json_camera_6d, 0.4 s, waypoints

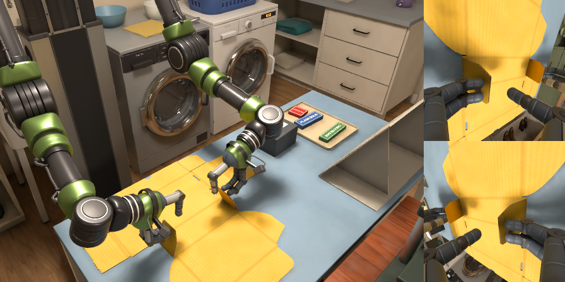R -94 202 861, 42 45 79, -62 78 -11, 35, tips 0 -28 129, 12 24 130, -12 24 130. L 22 141 943, -40 89 21, -63 -11 -77, 35, tips 0 28 129, 12 -24 130, -12 -23 130. Base. Camera 737, -1 -80 -59
{"right": {"position": [-0.094, 0.202, 0.861], "rotation": [0.663, 0.440, -0.605, -0.620, 0.776, -0.115], "gripper": 0.035, "thumb": [0.000, -0.028, 0.129], "index": [0.012, 0.024, 0.130], "middle": [-0.012, 0.024, 0.130]}, "left": {"position": [0.022, 0.141, 0.943], "rotation": [0.665, 0.440, -0.604, -0.629, -0.106, -0.770], "gripper": 0.035, "thumb": [0.000, 0.028, 0.129], "index": [0.012, -0.024, 0.130], "middle": [-0.012, -0.023, 0.130]}, "base": [0.000, 0.000, 0.000]}

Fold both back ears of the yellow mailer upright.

{"right": {"position": [-0.078, 0.215, 0.889], "rotation": [0.664, 0.437, -0.606, -0.649, 0.740, -0.177], "gripper": 0.026, "thumb": [0.000, -0.024, 0.128], "index": [0.012, 0.019, 0.129], "middle": [-0.012, 0.019, 0.129]}, "left": {"position": [0.004, 0.171, 0.948], "rotation": [0.664, 0.435, -0.608, -0.662, -0.035, -0.749], "gripper": 0.025, "thumb": [0.000, 0.022, 0.127], "index": [0.012, -0.020, 0.129], "middle": [-0.012, -0.019, 0.129]}, "base": [0.000, 0.000, 0.000]}
